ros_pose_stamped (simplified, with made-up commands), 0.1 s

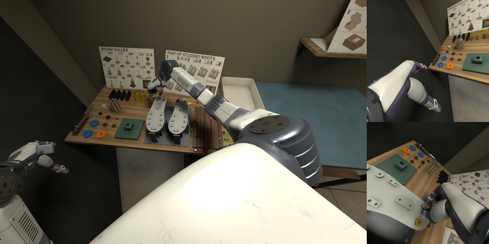R 660 -284 133, -2 -1 -100, 71 71 -2, 10, tips 15 29 124, 15 65 125, 6 43 74, -10 40 66, -21 40 59. L 496 197 253, 18 -9 -98, -98 -8 -18, 96, tips 15 12 123, 21 -106 124, 4 -106 125, -13 -107 122, -28 -104 102. Base. Head -40 54. Camera 106 -47 670, 45 -37 -81, -64 -77 0
right_pose: {position: {x: 0.6597, y: -0.2840, z: 0.1327}, orientation: {x: -0.382, y: -0.924, z: 0.010, w: 0.006}}
right_gripper: {position: 0.0105}
right_thumb: {thumb_x: 0.0150, thumb_y: 0.0286, thumb_z: 0.1244}
right_index: {index_x: 0.0149, index_y: 0.0649, index_z: 0.1254}
right_middle: {middle_x: 0.0061, middle_y: 0.0434, middle_z: 0.0740}
right_ring: {ring_x: -0.0098, ring_y: 0.0399, ring_z: 0.0659}
right_little: {little_x: -0.0211, little_y: 0.0396, little_z: 0.0594}
left_pose: {position: {x: 0.4964, y: 0.1971, z: 0.2530}, orientation: {x: -0.730, y: 0.676, z: -0.099, w: 0.029}}
left_gripper: {position: 0.0960}
left_thumb: {thumb_x: 0.0151, thumb_y: 0.0120, thumb_z: 0.1231}
left_index: {index_x: 0.0211, index_y: -0.1057, index_z: 0.1242}
left_middle: {middle_x: 0.0040, middle_y: -0.1062, middle_z: 0.1253}
left_ring: {ring_x: -0.0125, ring_y: -0.1069, ring_z: 0.1215}
left_little: {little_x: -0.0281, little_y: -0.1044, little_z: 0.1022}
base: {forward: 0.0000, left: 0.0000, turn_left: 0.000}
head: {pan: -0.689, tilt: 0.948}

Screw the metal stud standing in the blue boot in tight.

right_pose: {position: {x: 0.6609, y: -0.2832, z: 0.1349}, orientation: {x: -0.148, y: -0.989, z: 0.002, w: 0.006}}
right_gripper: {position: 0.0099}
right_thumb: {thumb_x: 0.0148, thumb_y: 0.0285, thumb_z: 0.1245}
right_index: {index_x: 0.0146, index_y: 0.0646, index_z: 0.1253}
right_middle: {middle_x: 0.0058, middle_y: 0.0430, middle_z: 0.0738}
right_ring: {ring_x: -0.0099, ring_y: 0.0397, ring_z: 0.0658}
right_little: {little_x: -0.0213, little_y: 0.0396, little_z: 0.0587}
left_pose: {position: {x: 0.4967, y: 0.1975, z: 0.2529}, orientation: {x: -0.730, y: 0.676, z: -0.100, w: 0.028}}
